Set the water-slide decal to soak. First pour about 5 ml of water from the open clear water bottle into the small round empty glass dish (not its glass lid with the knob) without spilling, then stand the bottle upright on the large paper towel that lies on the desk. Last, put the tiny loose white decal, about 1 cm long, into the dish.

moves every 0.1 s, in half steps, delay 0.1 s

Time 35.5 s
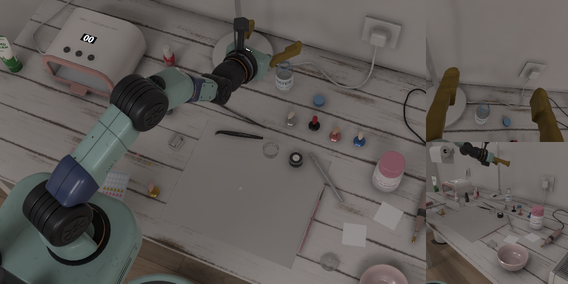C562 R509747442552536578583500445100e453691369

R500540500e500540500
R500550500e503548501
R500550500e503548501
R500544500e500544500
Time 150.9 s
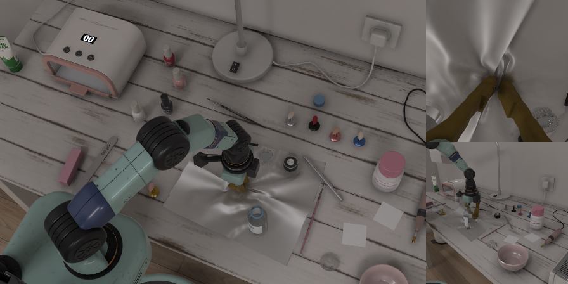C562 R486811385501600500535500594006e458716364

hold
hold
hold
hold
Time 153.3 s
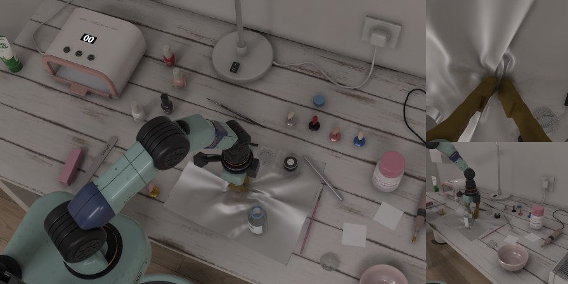C562 R486811385501600500535500594006e458716364

hold
hold
hold
hold
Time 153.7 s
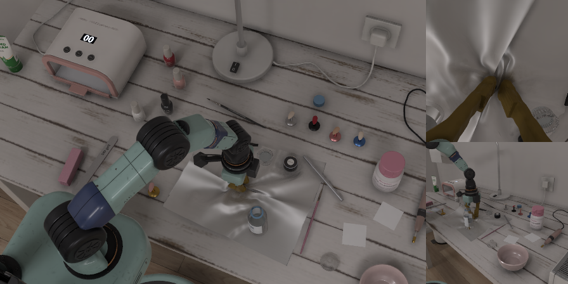C562 R486811385501600500535500594006e458716364

hold
hold
hold
hold
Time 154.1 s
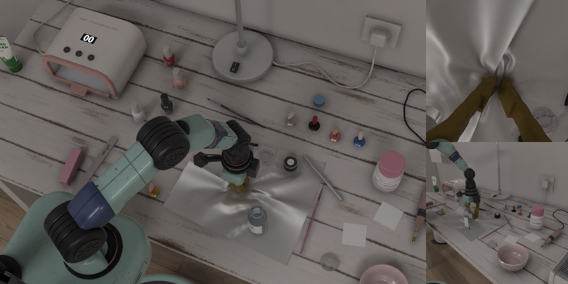C562 R486811385501600500535500594006e458716364

hold
hold
hold
hold
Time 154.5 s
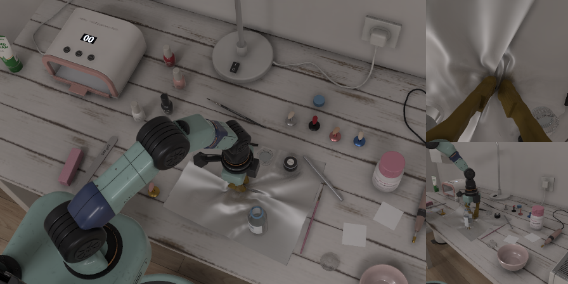C562 R486811385501600500535500594006e458716364

hold
hold
hold
hold
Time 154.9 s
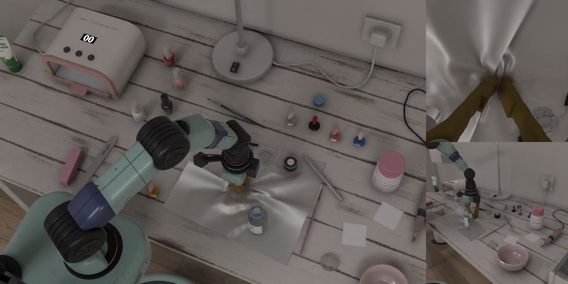C562 R486811385501600500535500594006e458716364

hold
hold
hold
hold
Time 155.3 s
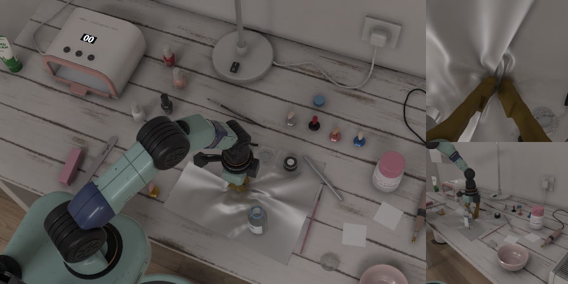C562 R486811385501600500535500594006e458716364

hold
hold
hold
R500506500501500502497
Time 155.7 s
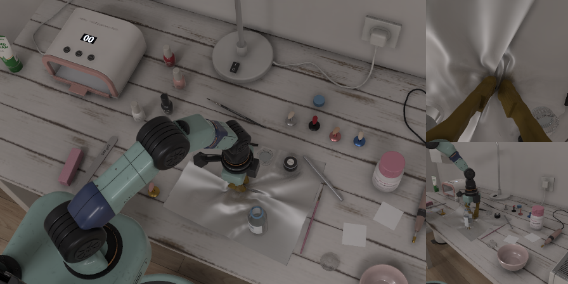C562 R486811385501600500535500594006e458716364

hold
R500506500498500501500
R500506500498500501507
hold
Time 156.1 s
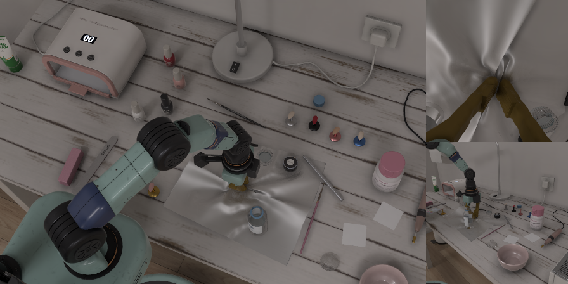C562 R486811385500600500535500594001e458716364

R500506500
hold
hold
hold
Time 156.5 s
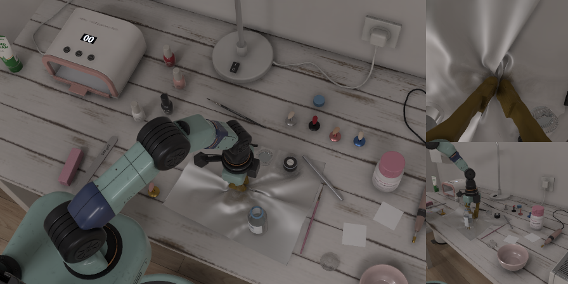C562 R486811385500600500535500594002e458716364

hold
hold
hold
R500506500502500499500
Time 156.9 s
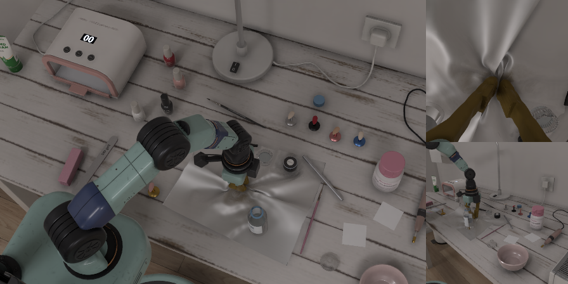C562 R486811385500600500535500594002e458716364

R500504500506500498500
R500504500506500498500
R500504500506500498500
R499504498
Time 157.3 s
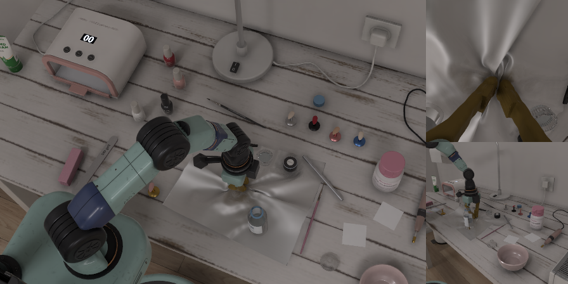C562 R486811385501600503535497594002e458715363

hold
R499504496
hold
R498504494
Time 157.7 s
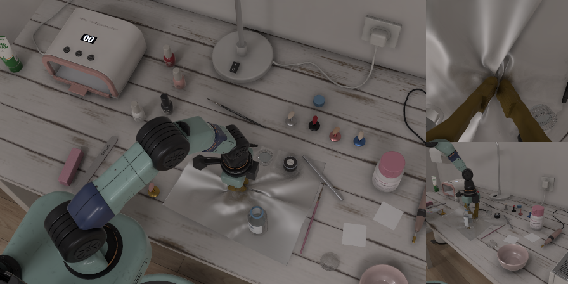C562 R486811385502600505535495594002e458714362

R498504494
R498504494
hold
hold
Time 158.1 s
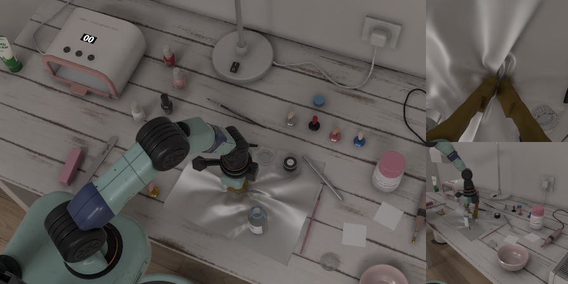C562 R486811384502600505535495594002e458714362

R499504498
hold
hold
hold
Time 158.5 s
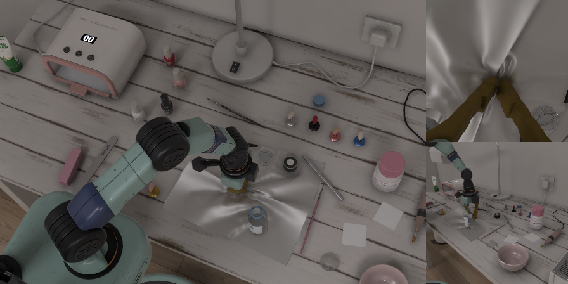C562 R486811384502600505535495594002e458714362

R499504496
hold
R499504496
R499504496
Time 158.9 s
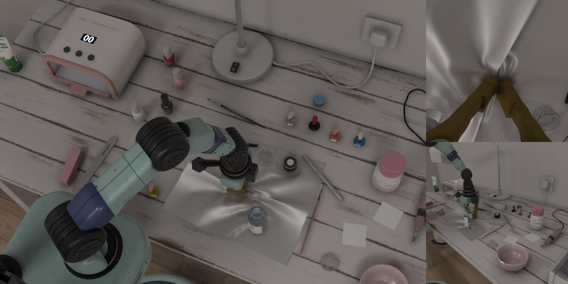C562 R486811383502600505535495594002e458713362

hold
hold
hold
R499504498498500501500
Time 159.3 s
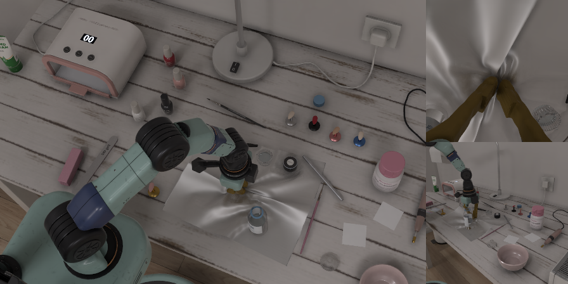C562 R486811383502600505535495594002e458713362

R499504498496500501500
R500504500494500502500
hold
hold
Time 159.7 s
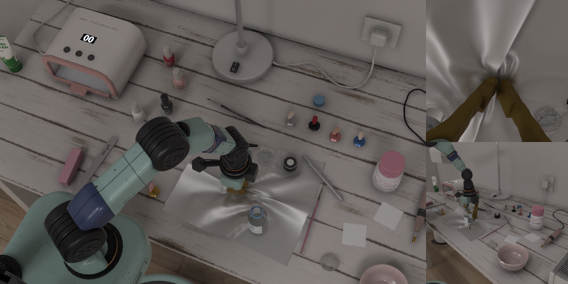C562 R486811383501600502535497594002e458714362

R500504500499500503500
hold
hold
hold
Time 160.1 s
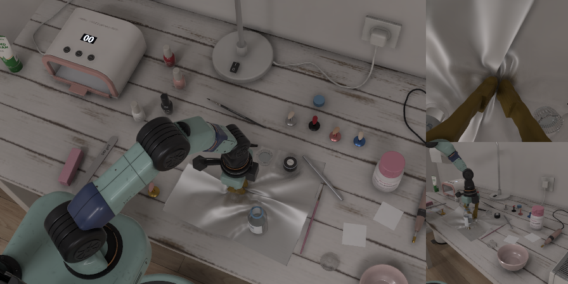C562 R486811383500600501535499594002e459714362

R500504500500500500495
hold
hold
hold
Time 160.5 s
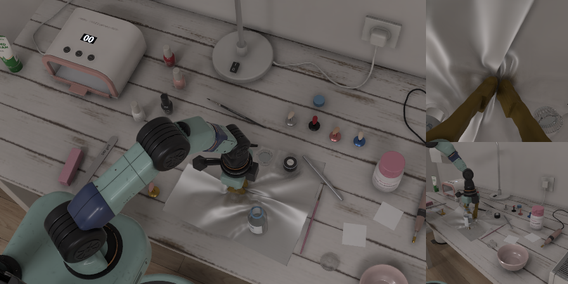C562 R486811383500600501535499594002e458714362

hold
hold
hold
hold
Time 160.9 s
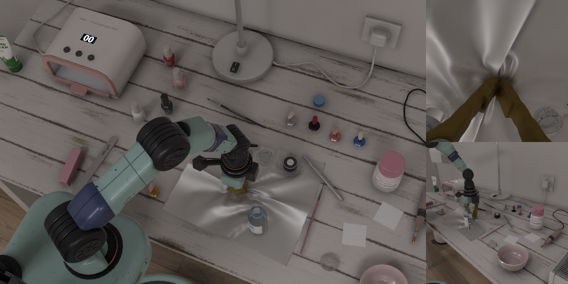C562 R486812383500600501535499594000e459714362

hold
hold
hold
hold
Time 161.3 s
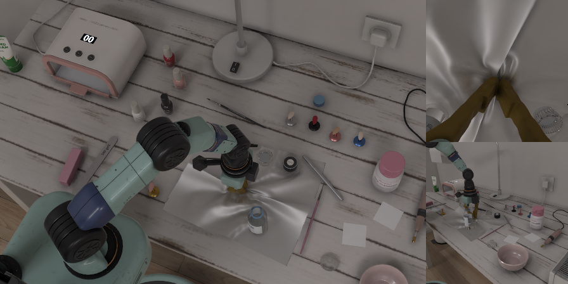C562 R486812383500600501535499594000e459714362

hold
hold
hold
hold
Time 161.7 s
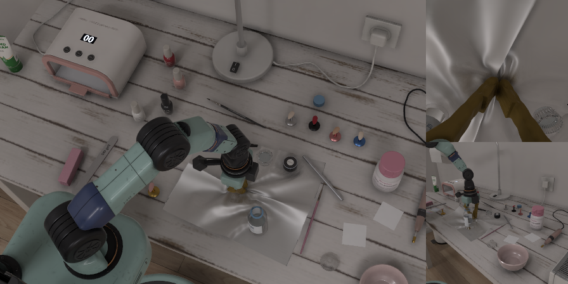C562 R486812383500600501535499594000e459714362

hold
R500502500
R500500500
R500496500
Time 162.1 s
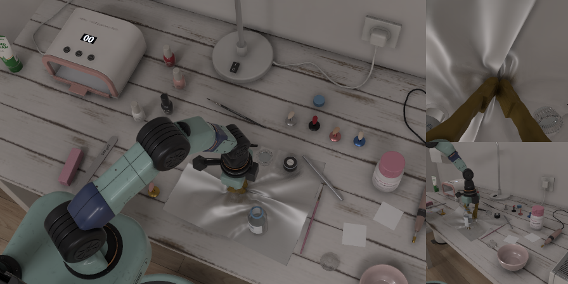C562 R486812383500600501535499594000e458714362

R500494500
R500492500
R500490500
R500490500
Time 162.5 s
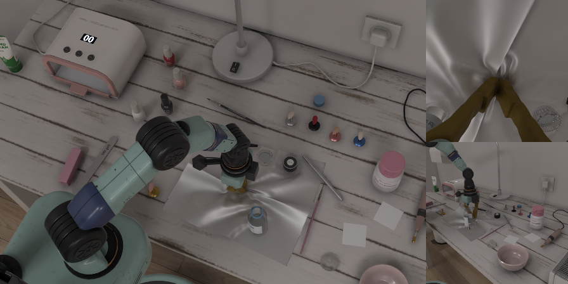C562 R486810383500600501535499594000e458714362

R500492500
R500494500
hold
R500498500
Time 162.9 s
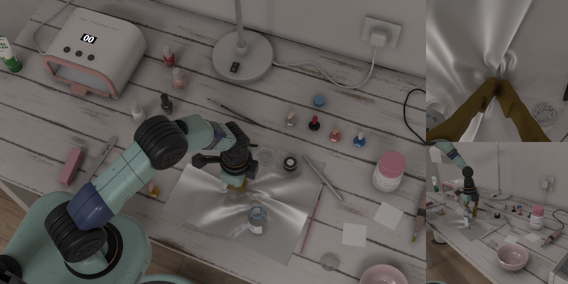C562 R486809383500600501535499594000e458712362

hold
hold
hold
R500496500
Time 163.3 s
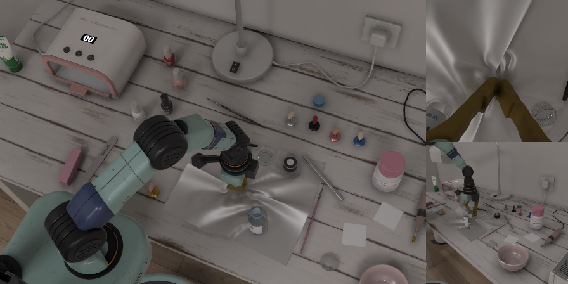C562 R486808383500600501535499594000e458712362

R500492500
R500486500
R499482498
R499480498
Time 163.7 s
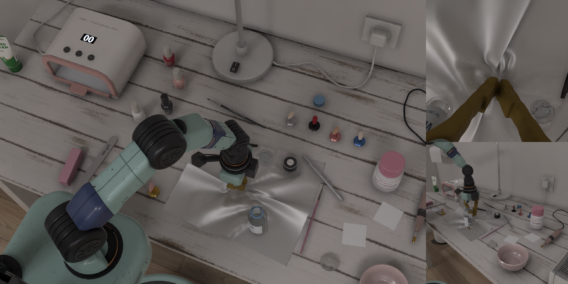C562 R486807383500600501535499594000e457711362

R502480499
R500484500
R501488502
R500494500
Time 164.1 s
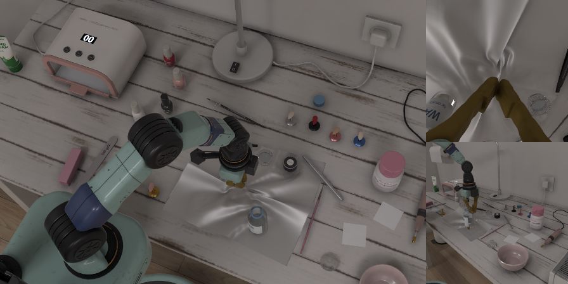C562 R486803383500600501535499594000e456708361

hold
hold
hold
R504500505
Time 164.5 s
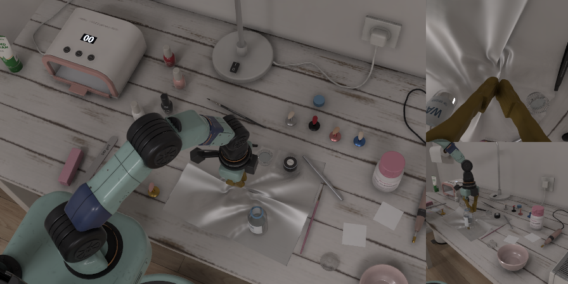C562 R486802383500600501535499594000e456708361

R509500510501498497500
R513500515
R516500518501500497500
R520500523503500497500
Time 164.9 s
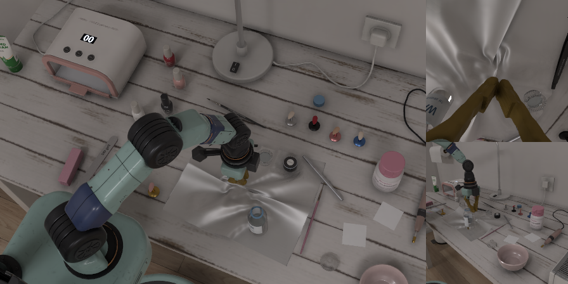C562 R487802385501600502534498594000e456709361

R524500528503500497500
R527500533503500495500
R531500536504500494500
R531500536504500494500
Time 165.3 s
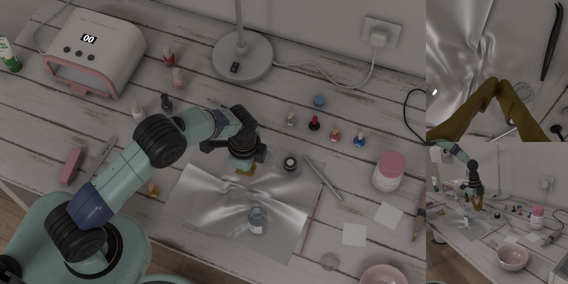C562 R492802390503600503534496594000e457713363

R530500534504500494500
R526502529
R523504526503500497500
R517510520
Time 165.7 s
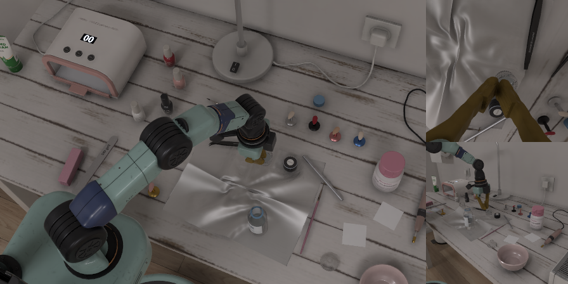C562 R498802398507600506534493594000e459721366

R510516511501500497500
R506516506
R506512504
R503506503
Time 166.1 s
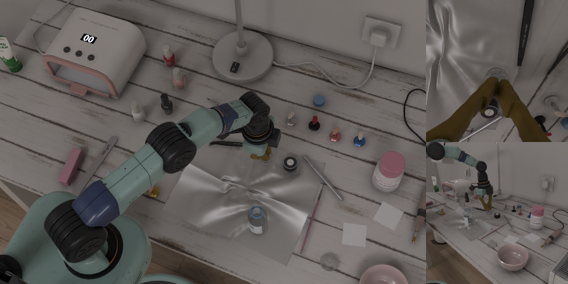C562 R501805400508600506534492594000e459727367

hold
hold
R500500500
hold
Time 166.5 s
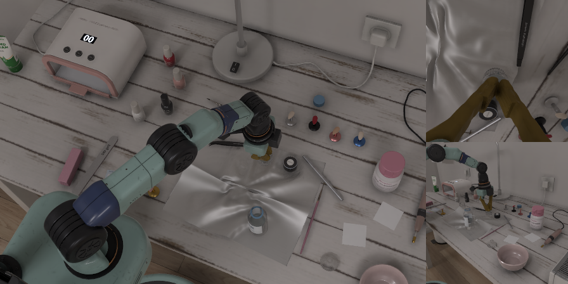C562 R501806401508599506534491594000e460728367

R500500500500500500516
hold
hold
hold
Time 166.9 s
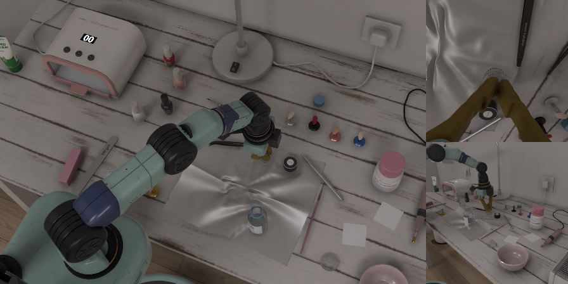C562 R501806401508599506534491594000e460728367

hold
hold
hold
hold
